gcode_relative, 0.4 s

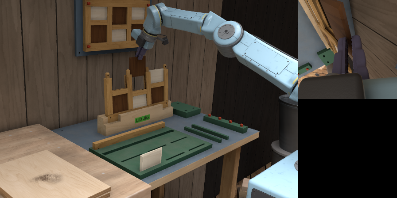R 845 -11 279, 45 2 -89, 89 1 45, 7. Base. Camera -202 987 511, 67 -68 -28, -70 -71 5

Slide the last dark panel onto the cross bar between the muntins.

G91 G1 X-4.7 Y-0.3 Z-48.0 A-0.2 B5.2 C-0.1 S0.1
